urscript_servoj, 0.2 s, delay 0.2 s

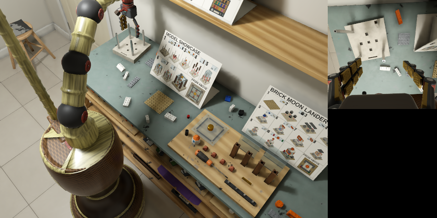R joints -36 38 10 63 1 71 28, 613 436 220, -5 -2 -100, 15 -99 1, 110. Torso joints 212. Base. Camera -52 -788 1298, 35 47 -81, 79 -61 -1
servoj([-0.6357, 0.6714, 0.1741, 1.1026, 0.0148, 1.2363, 0.4818])
rq_move(43)
set_torso([0.212])
set_base([0.000, 0.000, 0.0000])

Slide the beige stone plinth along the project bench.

servoj([-0.6847, 0.8770, 0.1133, 0.8853, 0.0266, 1.3030, 0.4932])
set_base([0.000, 0.000, 0.0002])
